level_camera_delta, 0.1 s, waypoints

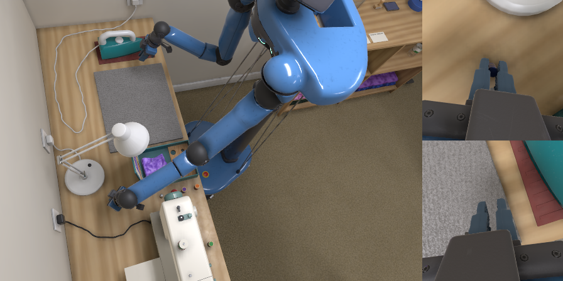R -100 1356 1012, -40 91 -4, -11 -1 99, 14. L -164 1439 304, -34 92 19, 48 0 88, 12. Base. Camera 2375, 17 91 39, 98 -19 0

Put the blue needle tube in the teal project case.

R500500500499500500500 L510430490500499500488 B500500500
